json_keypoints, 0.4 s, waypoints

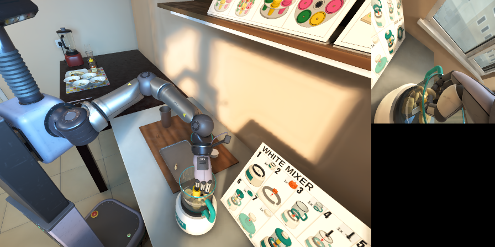R 140 -579 194, 0 0 -100, -91 -41 0, 4, tips 14 26 90, 15 49 91, 6 37 57, -8 35 50. Base. Camera -191 -677 726, 70 35 -62, 44 -90 -1
{"arm": {"points": [139.8, -578.9, 314.4, 151.4, -574.1, 194.5, 129.2, -584.1, 194.4], "thumb": [14.4, 26.2, 89.8], "index": [15.2, 49.3, 91.3], "middle": [5.7, 37.0, 56.6], "ring": [-8.1, 35.3, 49.8]}, "base": [0.0, 0.0, 0.000]}

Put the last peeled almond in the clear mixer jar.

{"arm": {"points": [140.7, -578.7, 340.1, 153.5, -573.2, 220.1, 128.9, -584.4, 220.0], "thumb": [14.3, 23.9, 90.1], "index": [15.2, 51.4, 91.4], "middle": [5.7, 37.1, 56.7], "ring": [-8.1, 35.3, 49.0]}}
